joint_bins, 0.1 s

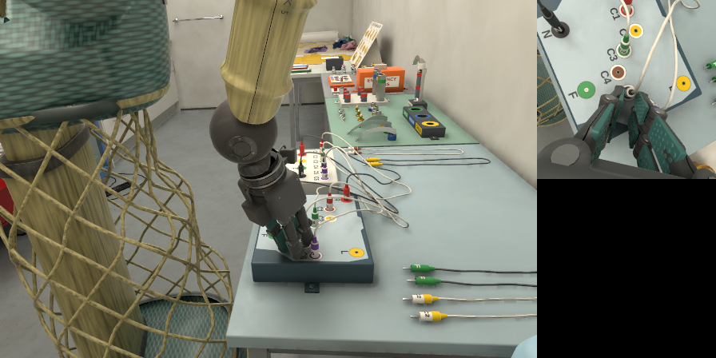R joints 122 42 -19 136 -37 32 -49, 384 -402 68, 30 22 -93, 59 -81 0, 18. Torso joints 821. Base. Camera 290 -896 424, 10 90 -43, 99 -15 -7

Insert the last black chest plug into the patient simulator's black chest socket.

128 128 128 128 128 128 128 59 128 128 128 128
